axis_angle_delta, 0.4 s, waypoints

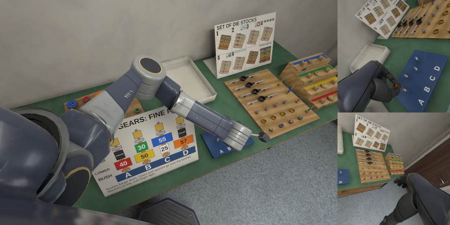R 432 -402 451, 0 0 -100, 100 0 0, 96, tips 15 -12 123, 21 106 124, 4 106 125, -13 107 122, -28 104 102. L 483 -48 106, 0 0 -100, -97 -25 0, 0, tips 15 -37 124, 16 -60 125, 7 -45 63, -10 -43 56, -22 -41 51. Base. Head 24 56. Camera 99 26 739, 52 23 -83, 40 -92 0

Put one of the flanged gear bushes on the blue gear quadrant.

right position: 0.0 0.0 0.0; rotation: -0.93 0.35 -0.01 0.1
left position: -0.4 -0.2 -1.4; gripper: 0.0; thumb: 0.2 -1.3 -0.5; index: 0.2 1.3 -0.5; middle: 0.0 0.0 0.1; ring: 0.0 0.0 0.0; little: 0.0 0.0 0.0
base: 0.0 0.0 0.0
